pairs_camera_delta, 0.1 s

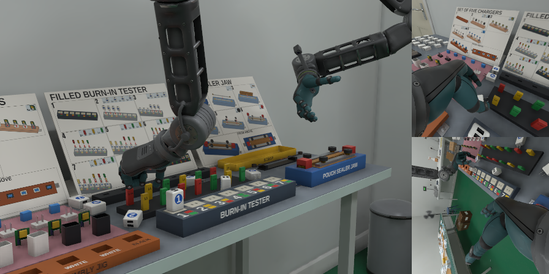R 304 -110 1326, 42 14 -90, -66 73 -19, 96, tips 15 -12 123, 21 106 124, 4 106 125, -13 107 122. L -137 98 1097, -4 68 73, 100 1 5, 27, tips 15 -17 125, 15 -76 125, 6 -44 74, -10 -40 66. Base. Camera 391, 0 -98 -18

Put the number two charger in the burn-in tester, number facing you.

R: position x=+0 y=+0 z=+0 thumb thumb_x=+0 thumb_y=+0 thumb_z=+0 index index_x=+0 index_y=+0 index_z=+0 middle middle_x=+0 middle_y=+0 middle_z=+0 ring ring_x=+0 ring_y=+0 ring_z=+0 | L: position x=-14 y=+11 z=+6 rotation rx=-3.0 ry=+8.2 rz=+0.0 grip=-1 thumb thumb_x=+0 thumb_y=+0 thumb_z=+0 index index_x=+0 index_y=+0 index_z=+1 middle middle_x=+0 middle_y=+0 middle_z=+0 ring ring_x=+0 ring_y=+0 ring_z=+0 | base forward=+0 left=+0 turn_left=+0.0
